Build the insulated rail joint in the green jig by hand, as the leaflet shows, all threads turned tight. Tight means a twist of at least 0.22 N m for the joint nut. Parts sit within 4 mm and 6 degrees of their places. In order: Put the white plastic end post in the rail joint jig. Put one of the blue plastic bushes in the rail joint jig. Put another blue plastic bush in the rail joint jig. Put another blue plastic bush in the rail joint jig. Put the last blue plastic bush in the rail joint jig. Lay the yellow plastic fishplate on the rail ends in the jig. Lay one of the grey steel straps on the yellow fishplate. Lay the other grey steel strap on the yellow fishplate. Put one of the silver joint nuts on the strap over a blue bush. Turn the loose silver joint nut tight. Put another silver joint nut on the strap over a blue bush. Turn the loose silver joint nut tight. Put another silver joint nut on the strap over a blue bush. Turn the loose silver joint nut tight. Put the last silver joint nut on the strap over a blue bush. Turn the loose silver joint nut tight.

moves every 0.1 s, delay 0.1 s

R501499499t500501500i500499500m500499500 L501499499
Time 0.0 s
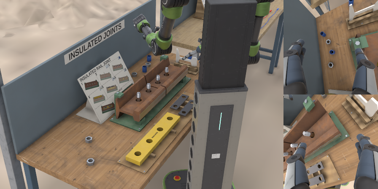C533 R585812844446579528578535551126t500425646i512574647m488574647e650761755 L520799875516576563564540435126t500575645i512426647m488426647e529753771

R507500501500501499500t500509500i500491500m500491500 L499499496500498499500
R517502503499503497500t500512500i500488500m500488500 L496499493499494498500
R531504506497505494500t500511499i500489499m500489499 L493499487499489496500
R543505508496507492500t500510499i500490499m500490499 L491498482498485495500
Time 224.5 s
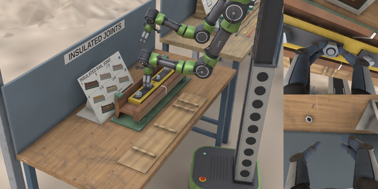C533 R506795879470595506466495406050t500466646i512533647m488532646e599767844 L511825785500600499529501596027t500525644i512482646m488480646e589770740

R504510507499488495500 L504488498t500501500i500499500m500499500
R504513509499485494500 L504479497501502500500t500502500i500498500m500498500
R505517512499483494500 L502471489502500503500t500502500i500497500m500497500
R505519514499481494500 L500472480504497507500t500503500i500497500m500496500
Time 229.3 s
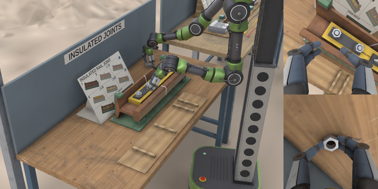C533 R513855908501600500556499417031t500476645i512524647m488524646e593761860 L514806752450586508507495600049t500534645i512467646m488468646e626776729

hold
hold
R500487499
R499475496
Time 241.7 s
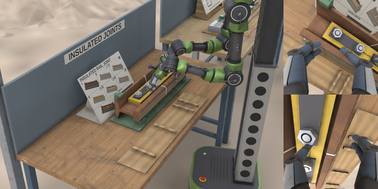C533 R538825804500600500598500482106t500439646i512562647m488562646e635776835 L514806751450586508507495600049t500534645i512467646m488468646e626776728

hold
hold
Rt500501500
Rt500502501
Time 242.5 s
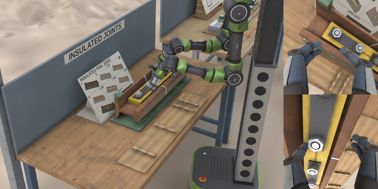C533 R537825809500600500598500480112t500433645i512562647m488562646e635776836 L514806751450586508507495600049t500534645i512467646m488468646e626776729

R517499517t500505501
R524500514
R527500505t500505501
R527500494t500506502
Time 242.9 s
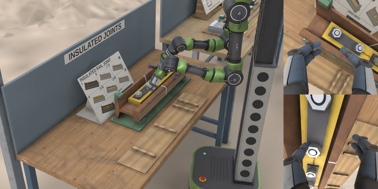C533 R542825814500600500598500480112t500433645i512562647m488562646e640776838 L514806751450586508507495600049t500534645i512467646m488468646e626776729

R524498487t500506502
R519495487t500505501
R512489490t500508500i500492500m500491500
R506482494t500509499i500488500m500488500
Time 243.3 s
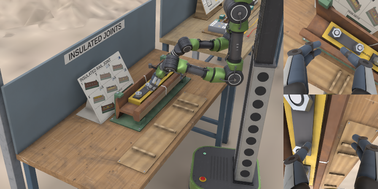C533 R550824810500600500598500480105t500440646i512562647m488562646e647776840 L514806751450586508507495600049t500534645i512467646m488468646e626776729

R496482496500498500500t500509499i500488500m500488500
R484486499500496500500t500510499i500489500m500488500
R474493502500494500500t500511500i500488500m500487500
R469497503500493500500t500512500i500488500m500488500
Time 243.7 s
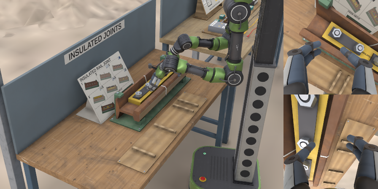C533 R547818809500600500599500483078t500452645i512548647m488547646e645776840 L514806751450586508507495600049t500534645i512467646m488468646e626776729

R468499503500493500500t500512500i500488500m500488500
R469499502500493500500t500503500i500498500m500499500
R469499502500493500500t500508499i500494499m500493499
R469500503500493501500t500503500i500496500m500497500
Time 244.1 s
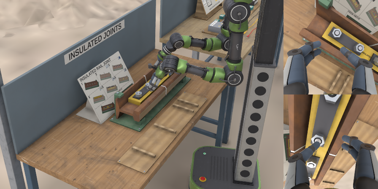C533 R536818810500600500600500492057t500463646i512537647m488537646e635776836 L514806751450586508507495600049t500534645i512467646m488468646e626776729

R475502502500494501500t500504500i500495500m500495500
R486507502t500505499i500496500m500496500
R495511500t500518496i500488498m500487498
R501514501t500505500i500496500m500496500
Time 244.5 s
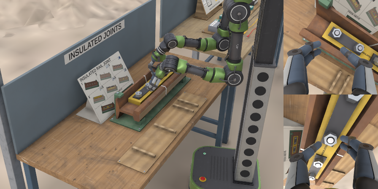C533 R527820811500600500600500499045t500469645i512532646m488531646e628775834 L514806751450586508507495600049t500534645i512467646m488468646e626776729

R502513500t500496502i500501501m500502501
R502510500t500491502i500504501
R501506500t500494501
hold
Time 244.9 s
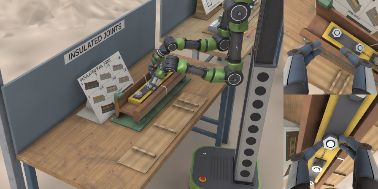C533 R527824811500600500600500499043t500470646i512530647m488530647e628775834 L514806751450586508507495600049t500534645i512467646m488468646e626776729

Rt500499500
hold
Rt500505500i500495500m500495500
hold
Rt500505500i500495500m500495500
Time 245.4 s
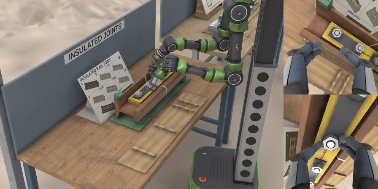C533 R527824811500600500600500499041t500470646i512528647m488528647e628775834 L514806751450586508507495600049t500534645i512467646m488468646e626776729

R501500500t500505500i500495500m500495500
Rt500505500i500495500m500495500
Rt500501500i500499500m500498500
Rt500511496i500491497m500492497
Rt500522491i500483494m500483494
Rt500530486i500476491m500477491
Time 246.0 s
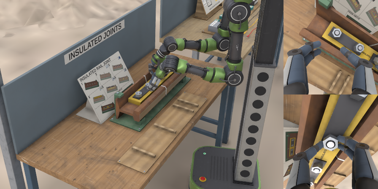C533 R527825811500600500600500499031t500475645i512524647m488523646e628775834 L514806751450586508507495600049t500534645i512467646m488468646e626776729

Rt500528487
Rt500528487
hold
Rm500477492
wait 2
R501499501500513500500
R501499501500526500500
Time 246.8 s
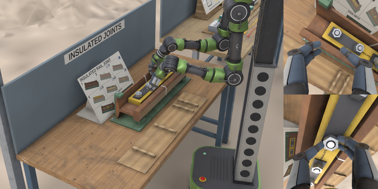C533 R527825811500600500600500498030t500477645i512524646m488523646e628775834 L514806751450586508507495600049t500534645i512467646m488468646e626776729

R501499501500535501500
R502499501500536501500
R502499501500532501500
R502499501500528501500
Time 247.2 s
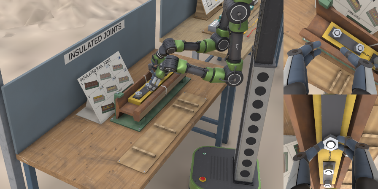C533 R527825811500600500591500458030t500477645i512523646m488523646e625775832 L514806751450586508507495600049t500534645i512467646m488468646e626776729

R502499501501524500500
R502499501501523500500
R502499501500523500500
R502499501500523500500
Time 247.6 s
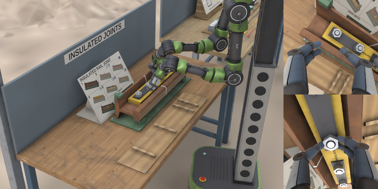C533 R527825811500600500574500433029t500477645i512523646m488523646e622774830 L514806751450586508507495600049t500534645i512467646m488468646e626776729

R503499501500523500500
R504498502501523500500
R505498502501523500500t500527488i500477491m500483493
R505498502501522500500
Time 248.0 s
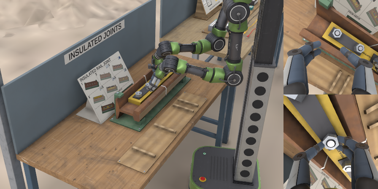C533 R526825811499600500552501415026t500478644i512523646m488518645e617773828 L514806751450586508507495600049t500534645i512467646m488468646e626776729

R506498502500516500500
hold
hold
hold
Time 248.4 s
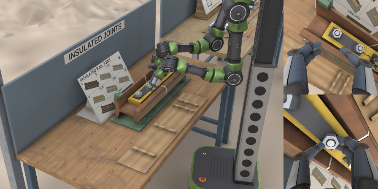C533 R526825811498600500538501407026t500477644i512523646m488517645e615772827 L514806751450586508507495600049t500534645i512467646m488468646e626776729

R506499502t500521492i500482494m500489496 L502489501500500501500t500505500i500495500m500495500
R506497502t500507498i500494499m500496499 L501479501500500502500t500513500i500487500m500487500
R506487502t500499500i500501500m500501500 L498466500500500506500t500521500i500479500m500479500
R505474504500502499500t500498500i500502500m500502500 L496459500500500509500t500525500i500475500m500475500
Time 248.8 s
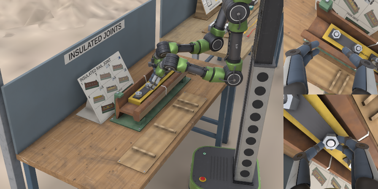C533 R526824811498600500537501407028t500476645i512523647m488519646e615772827 L514802751449586508507495600065t500542645i512459646m488460647e626776729

R499461512499504502500t500498499i500503499m500502499 L495456499500500511500t500527501i500476501m500473500
R490454522497506506500t500495500i500506500m500507500 L494459499500500512500t500518501i500482501m500481500
R484453533496509510500t500486501i500514500m500517501 L494468499500500511500t500512499i500487499m500487499
R481454542496511512500t500478501i500521500m500524501 L495478500500500509500t500505499i500493499
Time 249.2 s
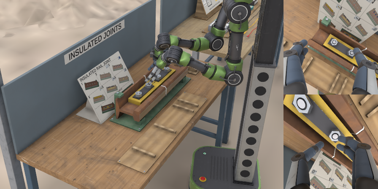C533 R525811816494600499532501405037t500472644i512528646m488524645e614772828 L512787751438578508507496600124t500571646i512431647m488430647e625776729

R483457547497512513500t500473501i500526500m500528501 L498488500
R486458550497513514500t500472500i500527500m500529500
R490458552498513514500t500472500i500528500m500528500
R493459553499513514500i500518500m500521499
